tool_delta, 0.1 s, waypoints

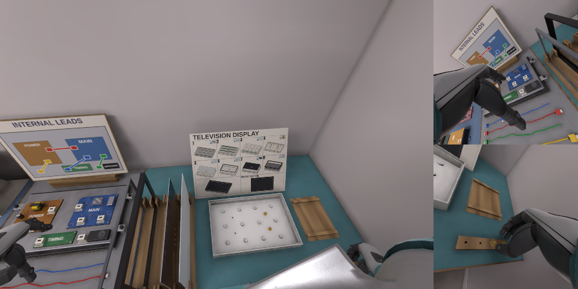R 444 685 141, 0 100 0, 44 0 90, 22, tips 15 28 124, 24 65 125, 6 65 125. L -448 505 132, 0 100 0, 35 0 -94, 96, tips 15 12 123, 21 -106 124, 4 -106 125. Base. Head -20 45. Camera 751, 0 70 71, 100 0 0

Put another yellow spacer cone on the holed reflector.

R500500504500501500501t500501500i500499500m500499500 L500500499 B501501500
